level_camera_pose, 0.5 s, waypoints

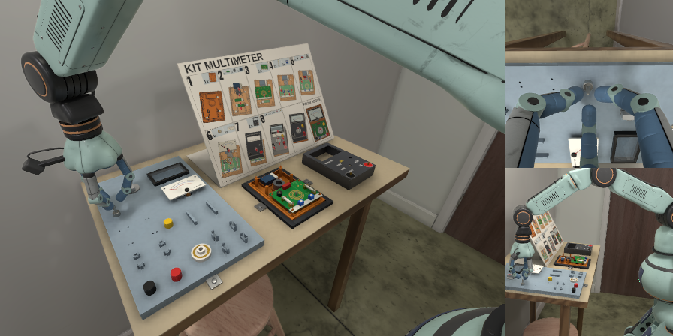R -297 354 426, 0 100 0, -11 0 99, 16, tips 0 -16 146, 14 8 146, -14 8 146. Camera 399, -1 55 83, 100 1 0
R426589356500600500489500599016t500500500i500500500m500500500

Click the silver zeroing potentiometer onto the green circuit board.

R426593356500600500489500599006t500501500i500499501m500499501
